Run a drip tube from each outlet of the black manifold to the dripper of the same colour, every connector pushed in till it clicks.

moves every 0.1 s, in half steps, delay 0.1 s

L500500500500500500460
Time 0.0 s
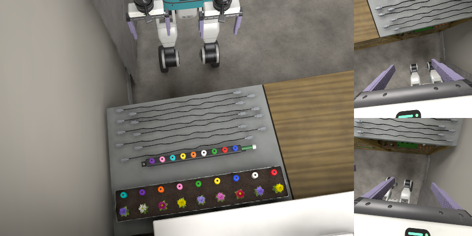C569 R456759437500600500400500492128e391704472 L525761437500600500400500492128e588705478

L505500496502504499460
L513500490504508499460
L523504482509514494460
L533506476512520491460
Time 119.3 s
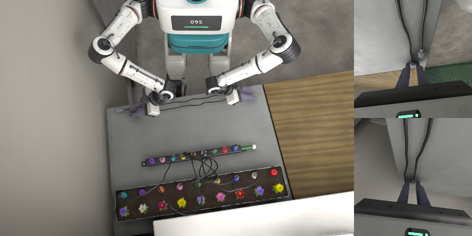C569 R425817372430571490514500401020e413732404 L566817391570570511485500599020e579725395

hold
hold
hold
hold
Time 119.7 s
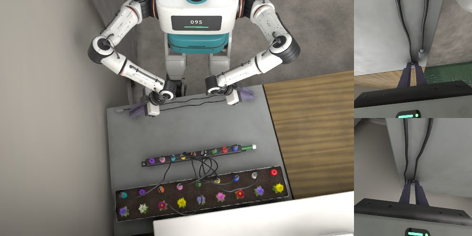C569 R425817372430571490514500401014e413732404 L566817391570570511485500599014e578725394

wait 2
R500482494499502496500e498486505 L500490496500500504500
R501462487498504494500e492474512 L499474487497498508500
R504436477494508490500e487464520 L496450478493494509500
R504416468490512485500e483460526 L492436469490492513500
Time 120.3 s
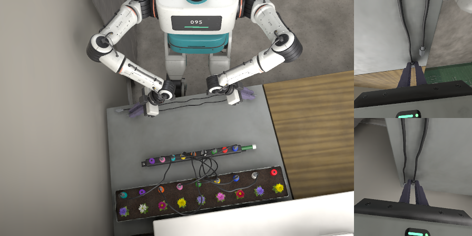C569 R426813370432572490512498401014e412729405 L566815390568572511484501599014e581723396

R508408460486516482500e481460527 L488430464490492517500
R509412458486518480500e485466523 L485432463488492518500
R509418458485518478500e489472522 L484436459486490519500
R508424456482520477500e490478519 L481438458487490520500
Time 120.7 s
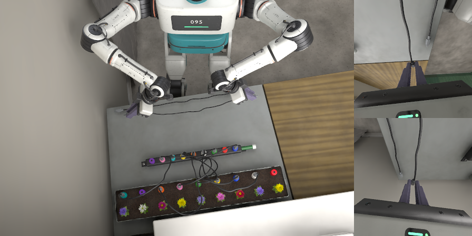C569 R427794362441580491500489401014e408721411 L564800383559581508478506597014e588715402

R508430456482520477500e494482513 L479440459485490523500
R510438455482520477500e497484510 L477446460485488521500
R509444453481520475500e499488509 L476450460485488521500
R509450453481522473500 L476452460485490523500
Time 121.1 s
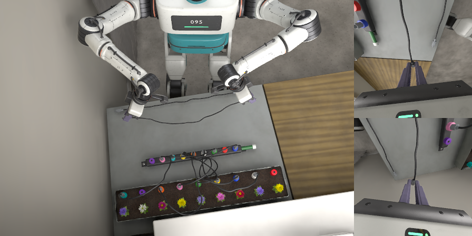C569 R429779353454588488482478404014e407717414 L559787374544590503468512594014e593711407

R510454455481522473500 L477452460485490523500
R510458455481520475500 L475456458484488524500
R509464453481520475500 L473460459484488524500e510490513
R509470453481522475500 L474460461484488524500
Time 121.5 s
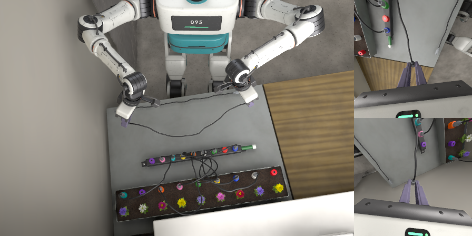C569 R431769343470594482462471412014e407716415 L554777365528596496458516589014e597709410

R509474453481522475500 L474462461483488522500
R509478453481520473500 L474464461484488524500
R511482452481520473500 L474466461485488523500
R509486453481522473500 L476468460484490524500
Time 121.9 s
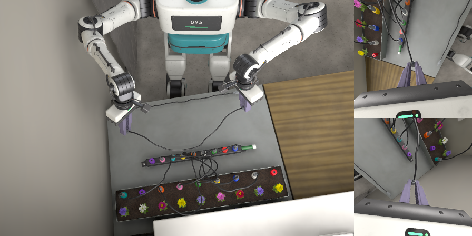C569 R433763333485595473443469424014e407717414 L548769356512598486447518583014e599708412

R511490452481522475500e494506500 L474472461484490524500
R510494451481522475500e492508501 L474472463484488524500
R512500450481520473500e490514497 L474474461484488524500
R510506449481520473500e487520499 L476476460484488524500
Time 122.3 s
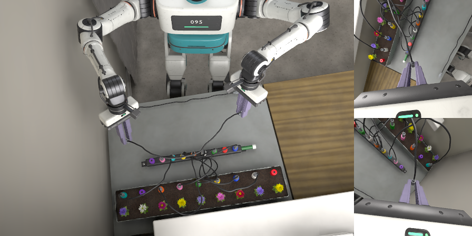C569 R436760322498592461425473439014e406719413 L542762348496597475437517576014e601709413

R511510446481522473500e488522496 L476478460484488524500
R512516444481522473500e491524493 L474478461484488526500
R513526441481520475500 L474482461484488524500
R512534439481520475500 L475484458484488524500e512506504
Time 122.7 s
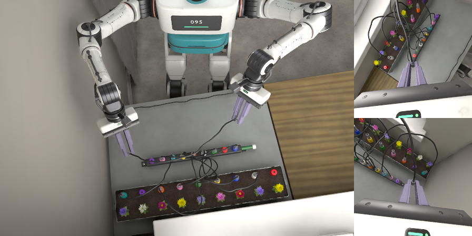C569 R438762310509585448412482456014e404723412 L537757339482591463427513567014e604710414

R515544434481520475500 L477488458484490524500e512508504
R516556431482520477500 L478490457484490524500e513512501
R518568431486516480500 L478494457484488524500
R516572433487512484500 L480496456485488523500
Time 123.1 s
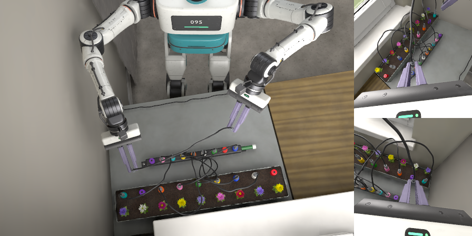C569 R441772296514576436404494472014e405731409 L532754330470581450420507560014e606712414

R514568443492508490500 L487504456488490520500
R511558452 L492508458491494514500
R509540468 L496510467
R506526483 L498508479
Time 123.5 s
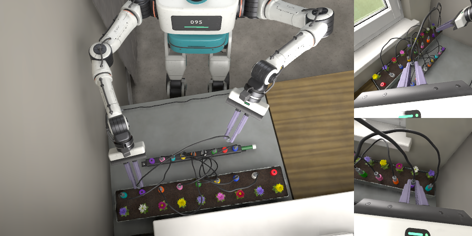C569 R444786284516571431403501478014e412742402 L529755321463572441415501553014e607716412

R501512493 L499504492498500501500
R499504498
hold
L500500500
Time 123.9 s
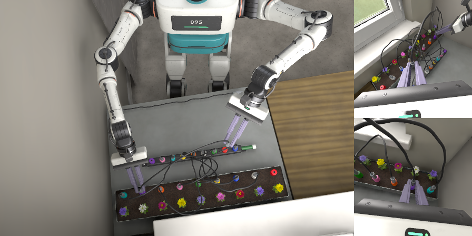C569 R445790281516571431403501478014e415744401 L528756318462571440415500553014e606717411

hold
R500504500
R499508498
R499510498
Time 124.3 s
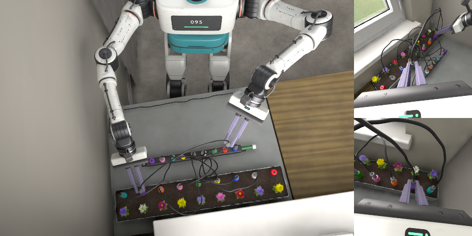C569 R445790281516571431403501478014e415744400 L528756318462571440415500553014e607717411

R500512500
R500514500
R498516501503500501500
R499522503
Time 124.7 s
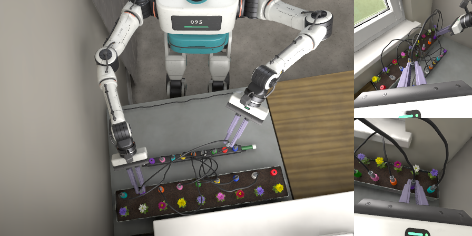C569 R445792281516570431403501478014e415745400 L528756318462571440415500553014e606717411

R497530503507500501500
R498536505
R496546506510500503500
R496556506
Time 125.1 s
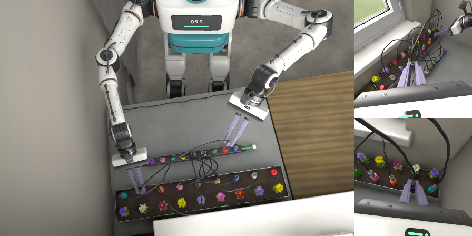C569 R445794281516570431403501478014e415746400 L529755318462570440415500553014e606717411

R495566509514500503500
R495566509
R493572509517500504500e521514494
R494574511
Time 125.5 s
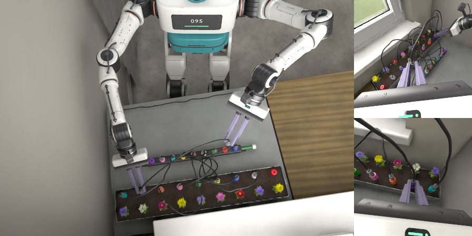C569 R445795281517570431403501478014e416748400 L529755319462570440415500553014e607717411

R493572509
R495558509512500504500
R498538505510500503500
R499522503508500503500
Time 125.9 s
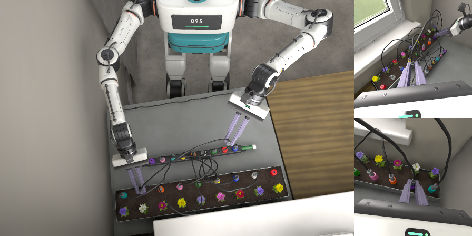C569 R445795281517570430403501477014e415747400 L529755319462570440415500553014e607718411

R498506501505500502500
R500500500503500501500
R500496500
hold
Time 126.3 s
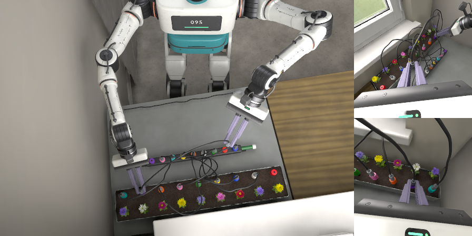C569 R445795281517570431403501477014e415746400 L528756318462571440415500553014e606718411

hold
R500498500500500500513
hold
hold
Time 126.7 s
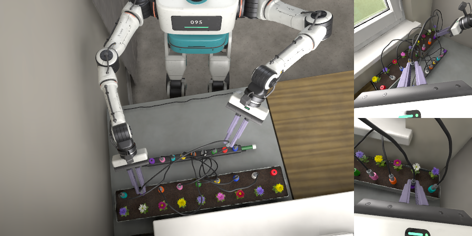C569 R445795281517571431403501477014e415746400 L528756318463571440415500553014e606717411

L498498501
R500502500 L490488506
R500500500 L475474514e484476504
R499488509 L449470529
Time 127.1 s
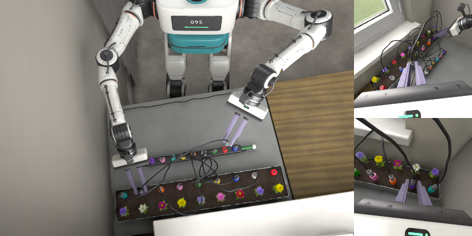C569 R445794281517571431403501477027e415746400 L527754319462570440415500553014e606717411

R495470519 L423472544
R488448535 L408484545
R488432546 L402496541e442466491
R486424551503496503500 L400512536e435472487
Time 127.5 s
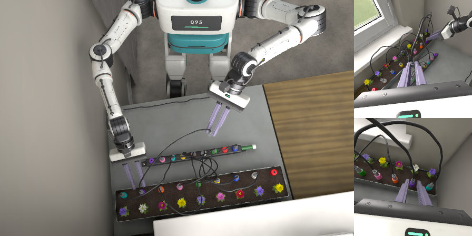C569 R443786286516571431403501477027e410742403 L510749327463571440415500553014e598710411

R485424553507494506500 L400522529e429480485
R485426555508492510500e479452528 L402536518e425490480
R484428556510488513500e484452526 L405546510e422500477
R482430559513486516500 L412556501e422510473
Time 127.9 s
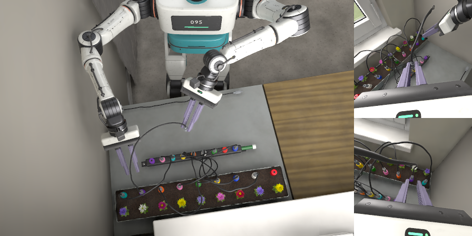C569 R440769298516574435404496473027e402732410 L488755332463571440415500553014e583705407

R482434559513486516500 L416562490e422520473
R482438557514484518500 L422570484e422530473
R478446558515484522500 L428576477e427538473
R479454556516482524500 L438580469e431546474
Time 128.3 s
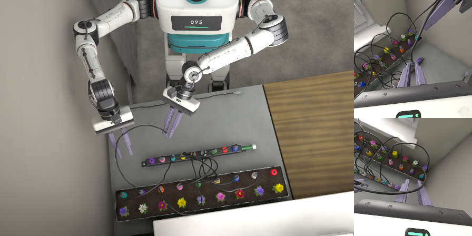C569 R436755311512582444409487461027e401723415 L470769330463571440415500553014e565709402

R480464553518482523500 L445582464e434556475
R481474549518482523500 L451584457e437564478
R482480546516482524500 L456584455e441568481
R483486539514484520500 L465574460e449564486
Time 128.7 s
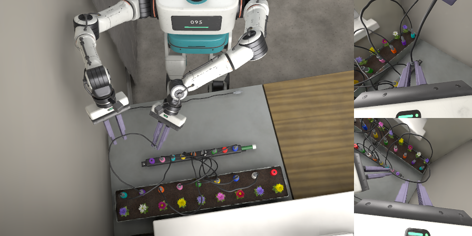C569 R431748322504589455419477447027e403716417 L458787322463571440415500553014e550721396

R487492531513486516500 L473562465e458558491
R491498521509490512500 L484542472
R494498511505496507500 L493526481
R498500505503498503500 L497510493
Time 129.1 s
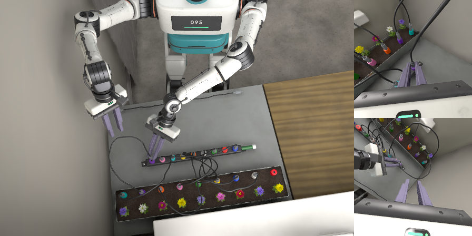C569 R429746328498593462427473438027e405714418 L453799315462571440415500553014e541733394

hold
hold
R500500500 L502500499
hold
